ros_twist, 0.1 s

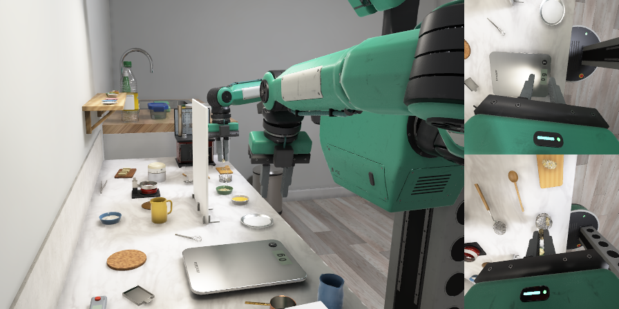R 322 -502 82, -1 14 -99, -100 -3 1, 9. L 371 76 157, -3 -25 -97, -99 17 -1, 30. Base. Camera 663 759 405, -28 -93 -23, -96 28 1

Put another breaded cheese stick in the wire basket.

right_twist: {linear: {x: 0.004, y: 0.002, z: -0.003}, angular: {x: 0.01, y: -0.02, z: -0.06}}
right_gripper: {position: 0.008}
left_twist: {linear: {x: 0.000, y: 0.000, z: 0.000}, angular: {x: 0.00, y: 0.00, z: 0.00}}
left_gripper: {position: 0.030}
cmd_vel: {linear: {x: 0.000, y: 0.000}, angular: {z: 0.00}}
